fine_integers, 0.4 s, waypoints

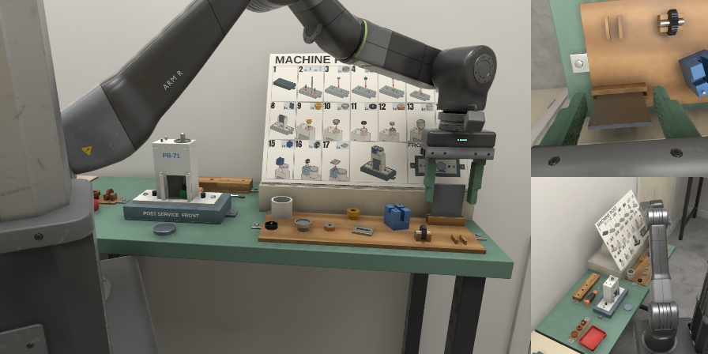R -21 -673 69, -5 3 -100, 52 85 0, 64. Camera -490 -96 303, 88 -39 -28, -40 -91 -1
-2143,-67269,6865,-8332,-29727,-261,6413

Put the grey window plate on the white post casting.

-2140,-67308,7960,-8763,-31120,494,6413
